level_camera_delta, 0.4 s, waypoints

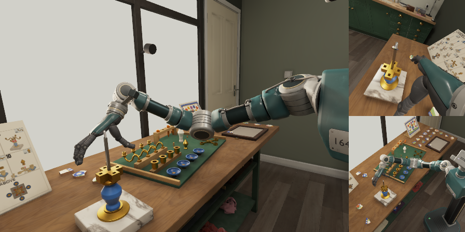R -208 227 550, 21 95 -24, -76 0 -65, 96, tips 15 -36 107, 21 129 108, 4 130 109, -13 128 107, -30 119 90. Base. Camera 399, -1 19 98, 100 4 0

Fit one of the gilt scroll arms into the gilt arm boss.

R497497559505522503500t500515511i500482513m500487511r500485511l502491508 B500500500
